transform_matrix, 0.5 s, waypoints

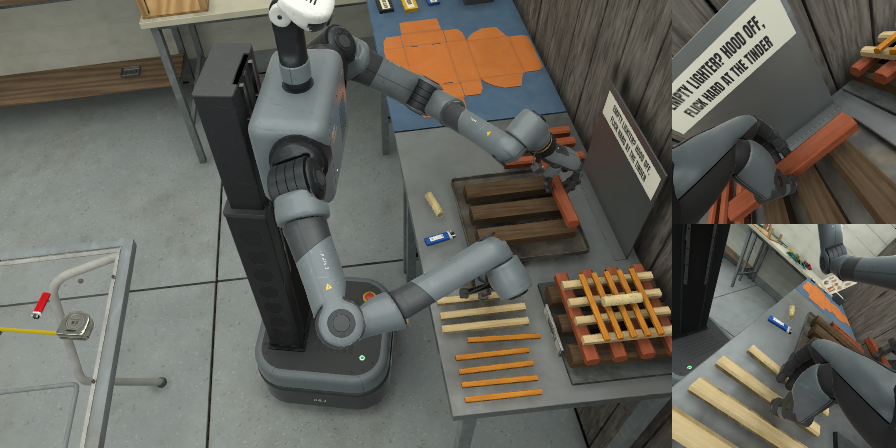R 471 -217 865, 0 0 -100, -21 98 0, 22, tips 17 27 124, 25 66 124, 6 66 125, -13 40 67. L 657 54 937, -1 0 -100, -98 -21 1, 23, tips 17 -27 123, 25 -67 125, 6 -66 125, -14 -42 56. Base. Camera 350 -1026 2100, -16 61 -77, 99 14 -9
right matrix: -0.977 -0.213 0.000 0.471 -0.213 0.977 -0.002 -0.217 0.000 -0.002 -1.000 0.865; gripper: 0.022; thumb: 0.017 0.027 0.124; index: 0.025 0.066 0.124; middle: 0.006 0.066 0.125; ring: -0.013 0.040 0.067
left matrix: 0.206 -0.978 -0.014 0.657 -0.978 -0.207 0.001 0.054 -0.004 0.013 -1.000 0.937; gripper: 0.023; thumb: 0.017 -0.027 0.123; index: 0.025 -0.067 0.125; middle: 0.006 -0.066 0.125; ring: -0.014 -0.042 0.056
base: 0.000 0.000 0.000

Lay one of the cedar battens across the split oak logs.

right matrix: -0.977 -0.213 0.000 0.471 -0.213 0.977 -0.001 -0.218 0.000 -0.001 -1.000 0.865; index: 0.025 0.066 0.125; ring: -0.013 0.040 0.066
left matrix: 0.178 -0.984 0.012 0.652 -0.984 -0.178 -0.007 0.054 0.009 -0.010 -1.000 0.929; gripper: 0.009; thumb: 0.018 -0.039 0.121; index: 0.024 -0.059 0.123; middle: 0.006 -0.060 0.123; ring: -0.013 -0.042 0.056
